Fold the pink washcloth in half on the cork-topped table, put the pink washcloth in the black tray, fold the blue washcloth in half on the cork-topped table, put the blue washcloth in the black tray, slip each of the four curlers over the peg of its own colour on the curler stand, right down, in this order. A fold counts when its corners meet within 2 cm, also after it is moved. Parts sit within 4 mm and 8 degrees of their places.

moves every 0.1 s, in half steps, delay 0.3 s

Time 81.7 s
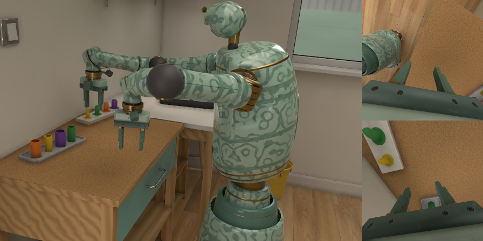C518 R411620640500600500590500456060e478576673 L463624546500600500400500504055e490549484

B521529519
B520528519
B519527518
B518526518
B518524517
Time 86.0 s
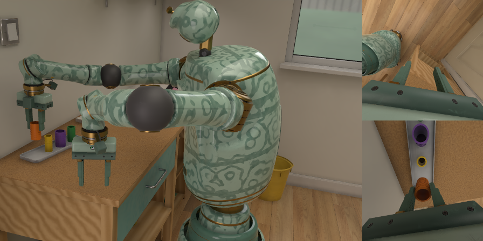C518 R378619569500600500597500474035e436575613 L446624483500600500401500485055e484549426

R534500604
R536500604
R536502604
R534502604
R534502604
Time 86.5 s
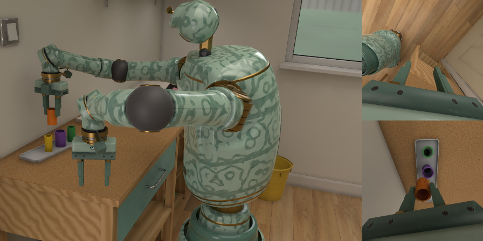C518 R385613596499600500597501474035e443575638 L446624483500600500401500485055e484549426

R535498602
R534498604
R534500604
R532500603
R533498601
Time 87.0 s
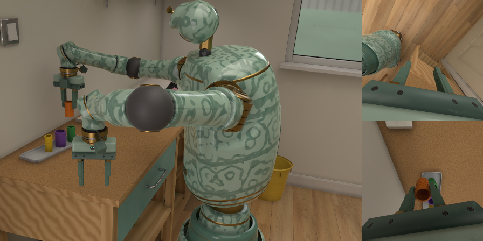C518 R394613625500600500597500474035e456575658 L446624483500600500401500485055e484549426

R535498602
R535500602
R532500603
R532498603
R532498603
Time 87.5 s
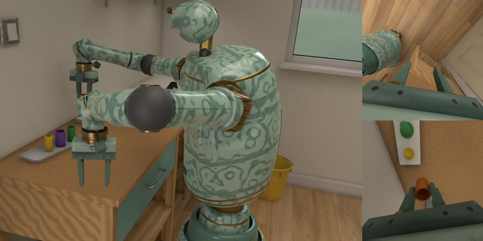C518 R402613653500600500597500474035e471573671 L446624483500600500401500485055e484549426

R533498601
R533500599
R531504593
R527508585
R521516564
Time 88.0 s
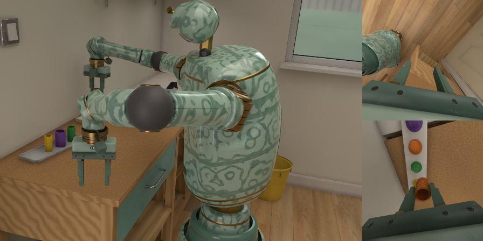C518 R410613681500600500597500474035e482570677 L446624483500600500401500485055e484549426

R513520541
R506512521
hold
hold
hold
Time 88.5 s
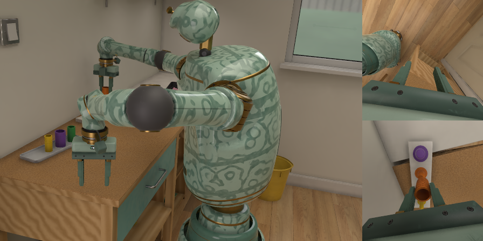C518 R416617701500600500597500474035e485569679 L446624483500600500401500485055e484549426

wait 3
R501500498
hold
R501498498
hold
hold
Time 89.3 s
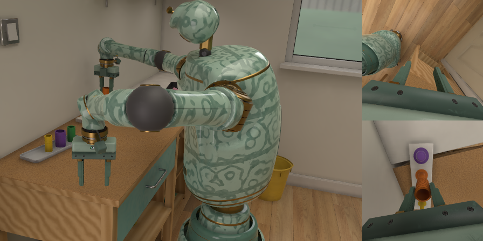C518 R416617702500600500597500474035e485569679 L446624483500600500401500485055e484549426

R500512506
R499524512
R499534510
R499538502
R500540500
R500542500
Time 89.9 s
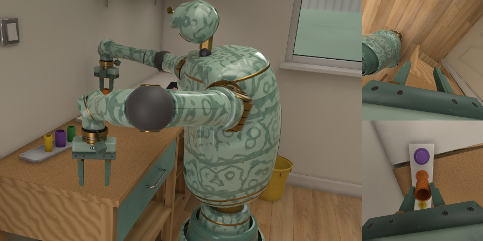C518 R416620703500600500597500474035e484570678 L446624483500600500401500485055e484549426

R502536501
R502524501
R502510501
R500504500
hold
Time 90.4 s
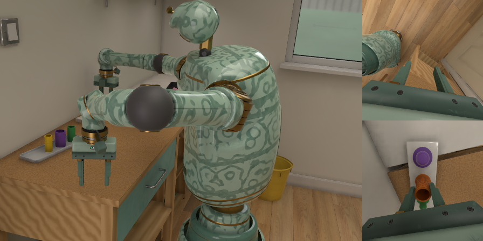C518 R416631703500600500597500474035e484573678 L446624483500600500401500485055e484549426

hold
R501504498499500502520
hold
R500504500500500500500
hold
